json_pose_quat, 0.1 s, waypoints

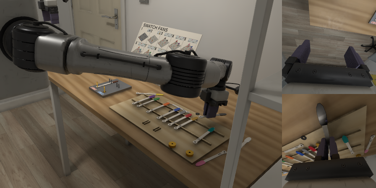R 575 -408 53, -13 -1 -99, -25 -97 4, 9. L 332 443 304, 0 0 -100, 0 -100 0, 94. Base. Camera -146 -890 538, 56 70 -44, 78 -63 0
{"right": {"position": [0.575, -0.408, 0.053], "rotation": [0.012, 0.990, -0.128, -0.066], "gripper": 0.009}, "left": {"position": [0.332, 0.443, 0.304], "rotation": [0.000, 1.000, 0.000, 0.000], "gripper": 0.094}, "base": [0.000, 0.000, 0.000]}

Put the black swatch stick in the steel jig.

{"right": {"position": [0.563, -0.360, 0.073], "rotation": [0.010, 0.989, -0.128, -0.071], "gripper": 0.000}, "base": [0.000, 0.000, 0.001]}
